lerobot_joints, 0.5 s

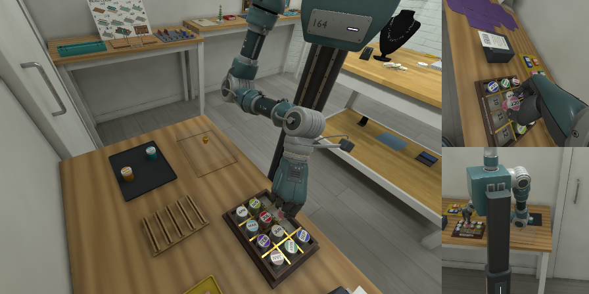R joints 12 11 -56 109 -6 -78 40, 398 99 110, -1 0 -100, 94 33 -1, 16, tips 15 24 124, 15 67 125, 7 45 63, -10 43 56, -22 42 51. Torso joints 902. Base. Camera 735 96 586, -61 -38 -69, -56 83 4
{"j1.pos": 12.2, "j2.pos": 11.4, "j3.pos": -55.8, "j4.pos": 109.3, "j5.pos": -6.2, "j6.pos": -77.9, "j7.pos": 39.9, "grip.pos": 17, "thumb_x.pos": 15.1, "thumb_y.pos": 24.2, "thumb_z.pos": 124.2, "index_x.pos": 14.8, "index_y.pos": 66.5, "index_z.pos": 125.0, "middle_x.pos": 6.5, "middle_y.pos": 44.7, "middle_z.pos": 62.7, "ring_x.pos": -10.4, "ring_y.pos": 43.2, "ring_z.pos": 55.8, "little_x.pos": -22.0, "little_y.pos": 42.2, "little_z.pos": 50.9, "t1.pos": 901.8, "forward.pos": 0.0, "left.pos": 0.0, "turn_left.pos": 0.0}

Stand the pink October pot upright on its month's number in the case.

{"j1.pos": 12.6, "j2.pos": 7.9, "j3.pos": -57.5, "j4.pos": 105.7, "j5.pos": -8.5, "j6.pos": -77.4, "j7.pos": 41.1, "grip.pos": 1, "thumb_x.pos": 15.9, "thumb_y.pos": 35.7, "thumb_z.pos": 121.3, "index_x.pos": 16.3, "index_y.pos": 56.1, "index_z.pos": 122.1, "middle_x.pos": 6.5, "middle_y.pos": 44.7, "middle_z.pos": 62.6, "ring_x.pos": -10.6, "ring_y.pos": 43.5, "ring_z.pos": 55.5, "little_x.pos": -21.6, "little_y.pos": 42.2, "little_z.pos": 51.0, "t1.pos": 901.1, "forward.pos": 0.0, "left.pos": 0.0, "turn_left.pos": 0.0}
